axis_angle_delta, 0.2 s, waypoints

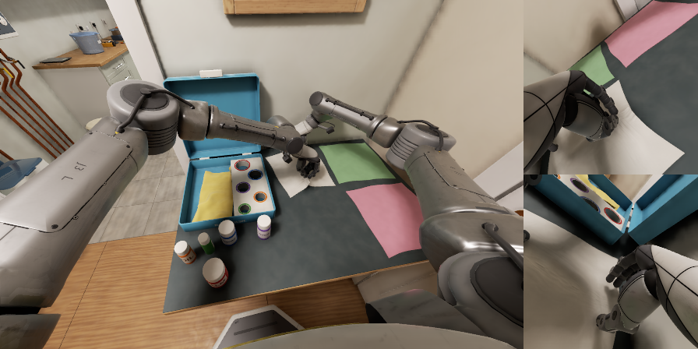R 736 -288 28, 5 3 -100, 9 100 3, 56, tips 13 15 134, 24 87 135, 7 87 136, -11 87 132. L 565 -278 46, 0 -2 -100, 3 100 -2, 0, tips 19 -54 129, 24 -69 133, 6 -47 133, -11 -57 131. Base. Head -12 46. Camera 136 -19 541, 68 -14 -72, -20 -98 0

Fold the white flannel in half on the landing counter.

right position: 0.0 0.0 -0.4; rotation: 0.16 0.06 0.99 0.5; gripper: 5.7; thumb: 0.0 0.0 0.0; index: 0.1 0.0 0.1; middle: 0.0 0.0 0.0; ring: 0.0 0.0 0.0
left position: 0.0 0.0 0.0; thumb: -0.1 -0.7 -0.3; index: -0.1 0.3 0.0; middle: 0.0 0.2 -0.1; ring: 0.0 0.0 0.0
base: 0.0 0.0 0.0
